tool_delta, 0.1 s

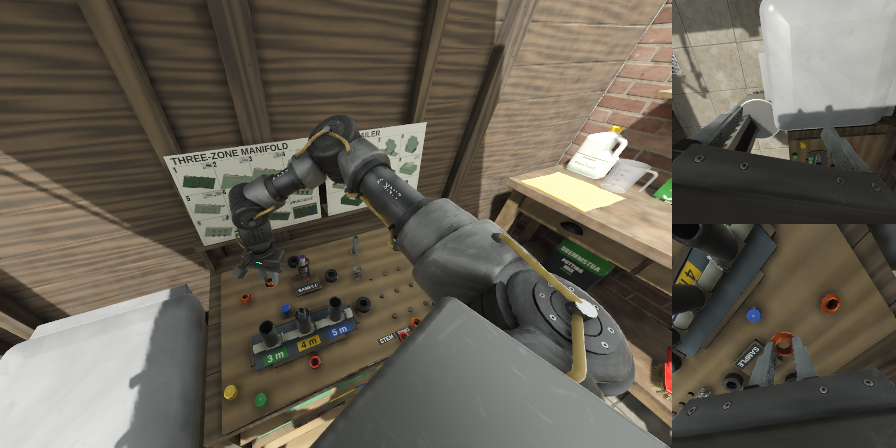R -202 570 422, -1 100 0, -98 -1 19, 24. L -522 346 -22, 0 100 0, -7 0 100, 110. Base. Camera 693, 0 64 77, 100 0 0

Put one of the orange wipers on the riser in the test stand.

R526462472501501472495 L500500500 B500500500
